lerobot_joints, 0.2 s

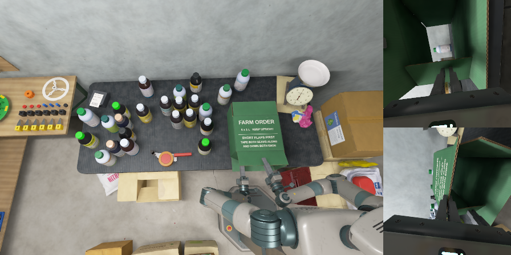R joints 24 15 -101 119 -49 -97 -2, 396 53 978, 92 17 -36, -36 1 -93, 4. L joints 18 28 -106 84 -73 -93 38, 418 160 827, 100 -3 -3, -3 0 -100, 14. Torso joints 926. Base. Camera 184 495 2279, 33 1 -95, -3 -100 -2
{"right_j1.pos": 23.8, "right_j2.pos": 15.2, "right_j3.pos": -101.3, "right_j4.pos": 118.6, "right_j5.pos": -49.1, "right_j6.pos": -96.9, "right_j7.pos": -1.9, "right_grip.pos": 3, "left_j1.pos": 18.0, "left_j2.pos": 28.2, "left_j3.pos": -106.2, "left_j4.pos": 83.8, "left_j5.pos": -72.9, "left_j6.pos": -93.1, "left_j7.pos": 37.7, "left_grip.pos": 11, "t1.pos": 925.5, "forward.pos": 0.0, "left.pos": 0.0, "turn_left.pos": 0.0}

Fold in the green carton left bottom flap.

{"right_j1.pos": 23.8, "right_j2.pos": 15.3, "right_j3.pos": -100.4, "right_j4.pos": 119.0, "right_j5.pos": -46.1, "right_j6.pos": -96.5, "right_j7.pos": -1.9, "right_grip.pos": 0, "left_j1.pos": 20.4, "left_j2.pos": 24.3, "left_j3.pos": -102.3, "left_j4.pos": 80.6, "left_j5.pos": -67.1, "left_j6.pos": -92.4, "left_j7.pos": 35.8, "left_grip.pos": 11, "t1.pos": 924.6, "forward.pos": 0.2, "left.pos": 0.0, "turn_left.pos": 0.0}
